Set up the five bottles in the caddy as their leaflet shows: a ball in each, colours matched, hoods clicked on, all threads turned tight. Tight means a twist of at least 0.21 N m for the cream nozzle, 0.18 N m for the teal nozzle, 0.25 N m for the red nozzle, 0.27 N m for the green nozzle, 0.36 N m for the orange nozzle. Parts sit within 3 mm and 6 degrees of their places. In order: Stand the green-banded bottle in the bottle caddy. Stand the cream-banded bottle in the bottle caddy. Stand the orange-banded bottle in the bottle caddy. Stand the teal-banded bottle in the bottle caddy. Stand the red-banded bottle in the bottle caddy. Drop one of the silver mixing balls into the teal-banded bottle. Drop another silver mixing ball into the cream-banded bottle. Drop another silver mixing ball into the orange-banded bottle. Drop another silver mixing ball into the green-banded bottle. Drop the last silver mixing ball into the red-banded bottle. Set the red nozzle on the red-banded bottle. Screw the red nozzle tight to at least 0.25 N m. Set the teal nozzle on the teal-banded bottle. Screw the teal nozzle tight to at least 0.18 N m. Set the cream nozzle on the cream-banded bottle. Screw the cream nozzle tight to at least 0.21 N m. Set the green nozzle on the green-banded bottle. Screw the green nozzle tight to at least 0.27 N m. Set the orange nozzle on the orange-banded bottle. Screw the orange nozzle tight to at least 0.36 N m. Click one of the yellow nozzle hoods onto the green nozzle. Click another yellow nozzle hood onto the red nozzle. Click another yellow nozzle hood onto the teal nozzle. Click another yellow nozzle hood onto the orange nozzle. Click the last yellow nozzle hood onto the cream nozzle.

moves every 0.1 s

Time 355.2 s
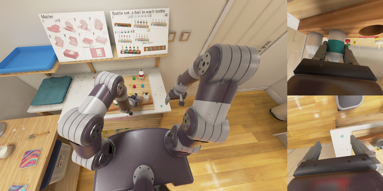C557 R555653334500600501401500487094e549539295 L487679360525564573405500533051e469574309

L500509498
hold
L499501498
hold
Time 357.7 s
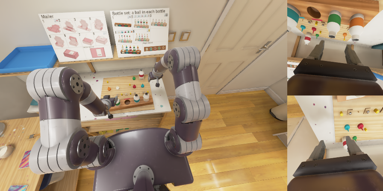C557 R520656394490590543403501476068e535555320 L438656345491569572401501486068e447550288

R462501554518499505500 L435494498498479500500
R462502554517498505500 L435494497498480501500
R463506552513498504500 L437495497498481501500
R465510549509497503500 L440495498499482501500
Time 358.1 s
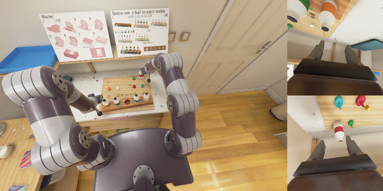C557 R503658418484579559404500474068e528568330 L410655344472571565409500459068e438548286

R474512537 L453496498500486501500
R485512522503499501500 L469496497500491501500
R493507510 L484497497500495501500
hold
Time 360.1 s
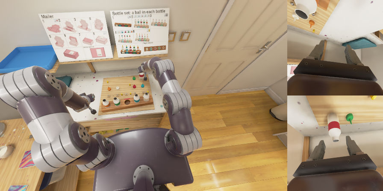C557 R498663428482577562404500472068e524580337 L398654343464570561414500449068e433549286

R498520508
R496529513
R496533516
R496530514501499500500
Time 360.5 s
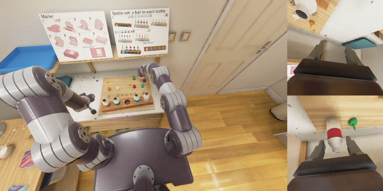C557 R496676434482577561404500472068e523594341 L399654343464570561414500449068e433549286

R498522510
R499513505
R500506502
hold
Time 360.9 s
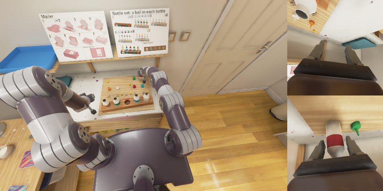C557 R495682436482577561404500471068e523604343 L399654343464570561414500449068e433549286

hold
hold
R500499499500500500472
hold
hold
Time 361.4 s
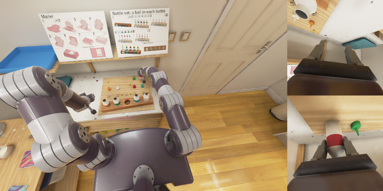C557 R495682436482577561404500471052e523604343 L398654343464570561414500449068e433549286

hold
R501498499
R499491494
R497483487500499500500
R493477471500497500500
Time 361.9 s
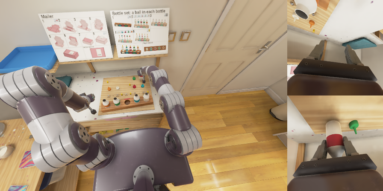C557 R494679434481576562404500471052e522598341 L398654343464570561414500449068e433549285

R488475455500496500500
R485476445499495500500
R483480442498494500500
R481483440499493500500
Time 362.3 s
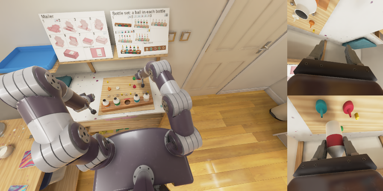C557 R488669412476576561407500464052e520577332 L398654343464570561414500449068e433549286

R480486440499492500500e490465474 Le500500500
R479488439499491500500
R477490439499490500500
R475494440499489500500
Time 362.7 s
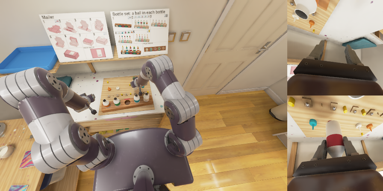C557 R479665386469576557412500452052e516564320 L398655343464570561414500449068e433550286

R474497441499489500500
R473502444499497500500
R475506449500506500500
R482508460500508500500
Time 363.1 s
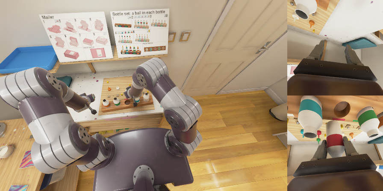C557 R468666362467576556414500449052e507560308 L398654344464570561414500449068e433550286

R489508474500505500500
R495505488500502500500
R500502496
hold
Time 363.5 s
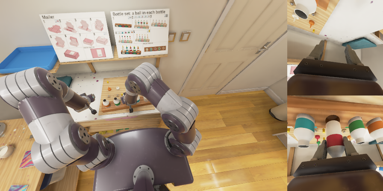C557 R465668356470577557412500453052e502561305 L399654344464570561414500449068e433550286

hold
hold
R500508498499500500500
R501518498
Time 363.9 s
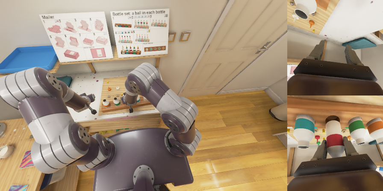C557 R464670356470577556412500453052e502562305 L398654344464570561414500449068e433550286

R501524499
R501525499
R503523496
R501509498500500500500
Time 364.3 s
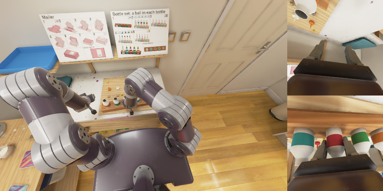C557 R464680356470577556412500453052e498571308 L399655344464570561414500449068e433550286

R502503498
hold
R501499499
hold
R501499499500500500516
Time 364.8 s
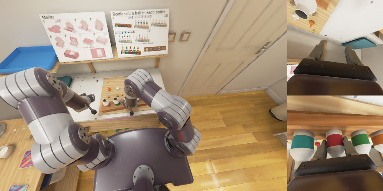C557 R464681355471577556412500453052e497571309 L399654344464570561414500449068e433550286

hold
hold
hold
R501497499
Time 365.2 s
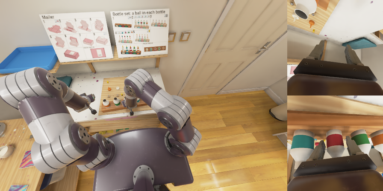C557 R465681355471577556411500453068e498571309 L399654344464570561414500449068e433550286

R503489495500498500500
R504479491499495500500
R504466492497491499500
R502460497495487497500
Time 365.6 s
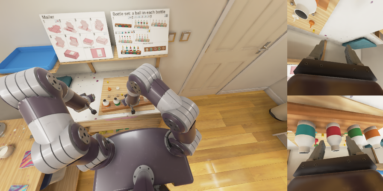C557 R466670353466579551417500445068e503563306 L399654344464570561414500449068e433550286

R496472509493487495500
R491489521491489493500
R491498530490490491500
R498506538486489487500
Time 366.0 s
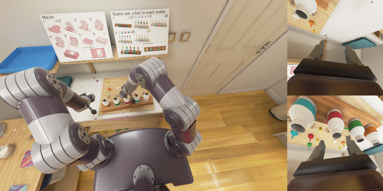C557 R462666363470589533428501431068e508560310 L399654344464570561414500449068e433550286

R508513543483489484500
R525520540483491483500
R541526534484494482500
R539534524487498485500
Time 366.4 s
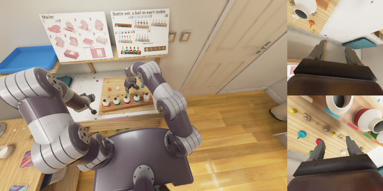C557 R474676380492599506437499423068e508576327 L399654343464570561414500449068e433549286

R530541514491502489500
R517537506496503493500
R507526502
R502513499
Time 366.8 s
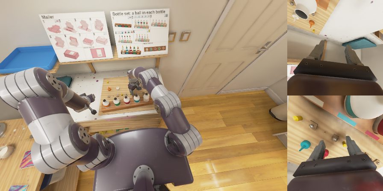C557 R480690383500600499435500424068e508593334 L399654343464570561414500449068e433549285

R501504498
hold
hold
hold
R500499499500500500460
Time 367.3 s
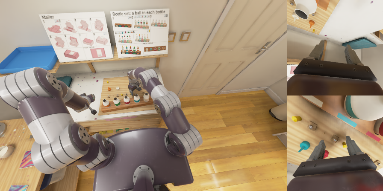C557 R480690383500600500435500424068e507593334 L399654343464570561414500449068e433549286

hold
R501499499
hold
R501502500
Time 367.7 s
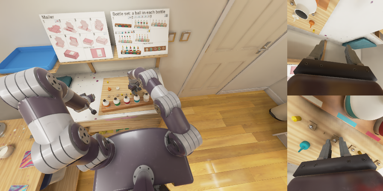C557 R480690383500600500435500424028e507593334 L399654343464570561414500449068e433549286

R501508500
R502511500
R502510499
R501507499
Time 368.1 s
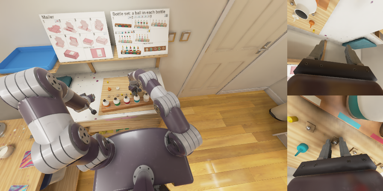C557 R480695383501600500435500424028e507597335 L399654343464570561414500449068e433549286

hold
R501500499
hold
hold
R501499499500500501481
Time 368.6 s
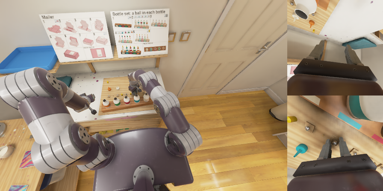C557 R480696383500600500435500424025e507598335 L399654343464570561414500449068e433549286

hold
hold
hold
R501494498
R502484496
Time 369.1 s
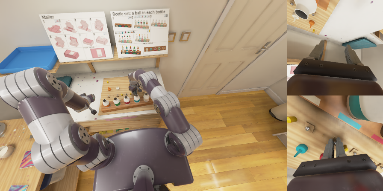C557 R480695383500600500435500424012e507597335 L399654343464570561414500449068e433549286

R504469493500501500500
R506454488500502500500
R508444482500503500500
R509443476499503499500
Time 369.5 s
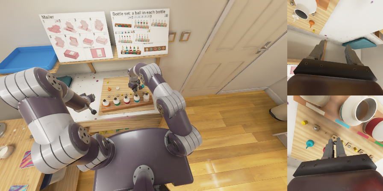C557 R482677378499600501433500426012e510579329 L399655343464570561414500449068e433549286

R510450467
R509465457
R507482457499499500500
R505498469499498500500
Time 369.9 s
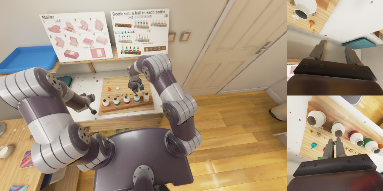C557 R486662362499600501432500427012e514560317 L398654344464570561414500449068e433549286

R503506483
R502504493
hold
hold
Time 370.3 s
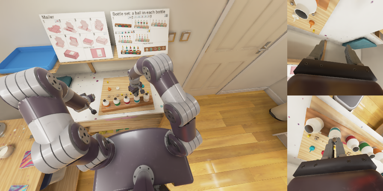C557 R486664358500600500433500426012e514559316 L399655344464570561414500449068e433550286

hold
hold
hold
hold
R501500499500500500516
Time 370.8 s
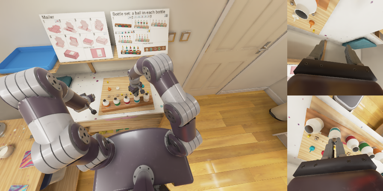C557 R486664358500600500433500426012e514559316 L399654344464570561414500449068e433550286

hold
R501499499
hold
R504497503
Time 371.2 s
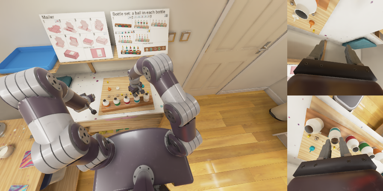C557 R486664358500600500433500426028e514559316 L399654344464570561414500449068e433549286

R511493509
R518493522500498500500
R525498541500495500500
R527510550500494500500
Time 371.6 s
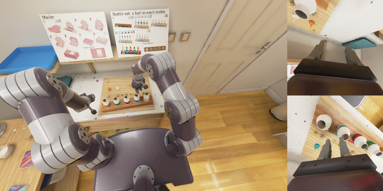C557 R493662369500600500435500424028e518562321 L399654344464570561414500449068e433550286

R524527548
R517542536501500500500
R511554522501502500500
R506552509
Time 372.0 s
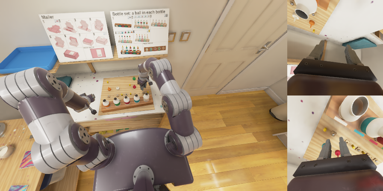C557 R501679384500600498437499423028e520580334 L398654343464570561414500449068e433549285

R503539502
R501524500
R500510499
hold
